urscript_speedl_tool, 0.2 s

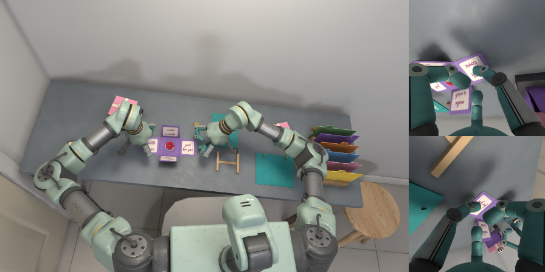R 101 1097 485, -50 85 -15, -81 -53 -24, 10, tips 0 0 147, 17 9 108, -17 10 108. L -108 1098 484, 18 98 1, -98 18 3, 9, tips 0 0 147, 16 -10 108, -17 -9 108. Base. Camera 1929, 10 90 44, 99 -11 0

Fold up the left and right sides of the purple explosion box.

speedl(in_tool([0.003, 0.000, 0.002, 0.03, -0.02, -0.02]), a=5) # right
rq_move(237) # right
set_thumb([0.000, 0.000, 0.000]) # right
set_index([0.000, 0.000, 0.000]) # right
set_middle([0.000, 0.000, 0.000]) # right
speedl(in_tool([-0.007, -0.003, 0.001, -0.05, 0.05, 0.03]), a=5) # left
rq_move(237) # left
set_thumb([0.000, 0.000, 0.000]) # left
set_index([0.000, 0.000, 0.000]) # left
set_middle([0.000, 0.000, 0.000]) # left
set_base([0.000, 0.000, 0.00])
